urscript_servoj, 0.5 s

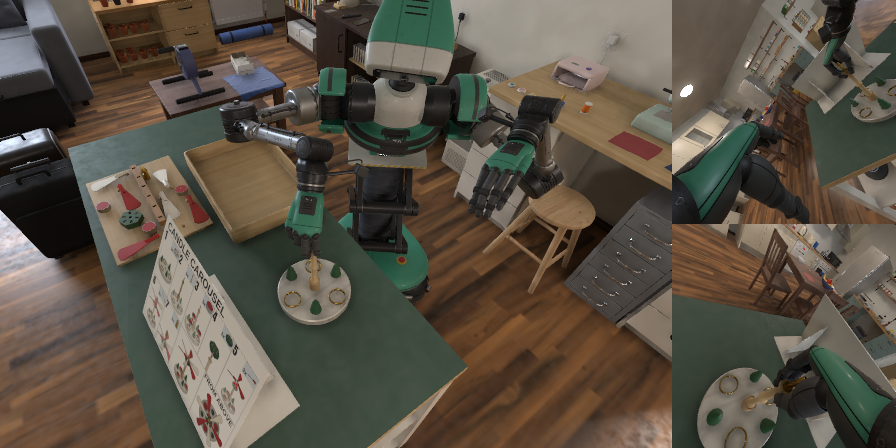R joints 113 54 -81 103 68 -83 54, 605 -215 190, 2 0 -100, 99 -10 2, 5, tips 13 36 124, 24 56 125, 5 56 125, -10 43 56, -22 42 51. L joints 78 38 -20 114 63 -90 1, 556 148 310, 42 -6 -90, -65 67 -35, 96, tips 15 12 123, 21 -106 124, 4 -106 125, -13 -107 122, -28 -104 102. Torso joints 154. Base. Camera 1109 -154 834, -67 -2 -74, -5 100 2
servoj([1.9695, 0.9470, -1.4064, 1.7933, 1.1825, -1.4422, 0.9396]) # right
rq_move(242) # right
set_thumb([0.013, 0.036, 0.124]) # right
set_index([0.024, 0.056, 0.125]) # right
set_middle([0.005, 0.056, 0.125]) # right
set_ring([-0.010, 0.043, 0.056]) # right
set_little([-0.022, 0.042, 0.051]) # right
servoj([1.3623, 0.6681, -0.3527, 1.9978, 1.1047, -1.5721, 0.0098]) # left
rq_move(0) # left
set_thumb([0.015, 0.012, 0.123]) # left
set_index([0.021, -0.106, 0.124]) # left
set_middle([0.004, -0.106, 0.125]) # left
set_ring([-0.013, -0.107, 0.122]) # left
set_little([-0.028, -0.104, 0.102]) # left
set_torso([0.154])
set_base([0.000, 0.000, 0.0000])

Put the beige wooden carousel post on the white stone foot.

servoj([2.0513, 0.6777, -1.5229, 1.5935, 1.1030, -1.9031, 1.6919]) # right
rq_move(255) # right
set_thumb([0.018, 0.053, 0.118]) # right
set_index([0.022, 0.048, 0.122]) # right
set_middle([0.005, 0.051, 0.123]) # right
set_ring([-0.010, 0.043, 0.057]) # right
set_little([-0.021, 0.042, 0.051]) # right
servoj([1.3614, 0.6677, -0.3532, 1.9967, 1.1041, -1.5712, 0.0088]) # left
set_base([0.000, 0.000, 0.0002])
